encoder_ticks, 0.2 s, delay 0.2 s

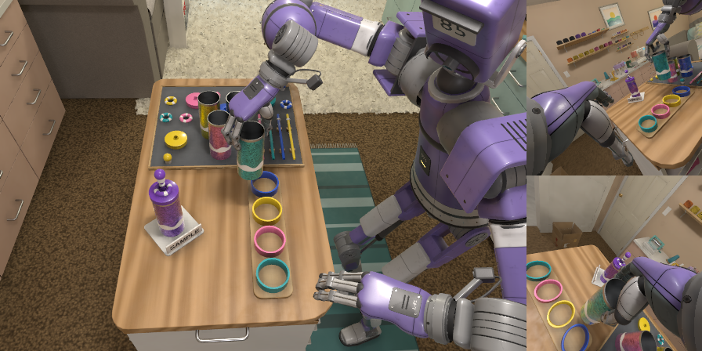R joints 119 42 -75 120 71 -86 61, 477 -67 234, -1 0 -100, 96 28 -1, 54, tips 16 11 124, 24 80 126, 7 80 126, -10 43 56. L joints 20 52 43 124 98 -85 -8, 382 320 222, 21 -36 -91, -80 47 -37, 96, tips 15 12 123, 21 -106 124, 4 -106 125, -13 -107 122. Torso joints 456. Base. Camera 622 542 849, -18 -62 -76, -97 23 5
3400,2523,1191,3408,2855,1067,2737,54,16,11,124,24,80,126,7,80,126,-10,43,56,2275,2641,2543,3455,3165,1082,1952,96,15,12,123,21,-106,124,4,-106,125,-13,-107,122,456,0,0,2048

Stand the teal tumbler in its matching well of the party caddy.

3382,2344,1141,3336,2784,1096,2783,39,18,35,120,23,68,124,6,69,123,-10,43,56,2276,2642,2544,3455,3166,1082,1952,96,15,12,123,21,-106,124,4,-106,125,-13,-107,122,455,0,0,2048
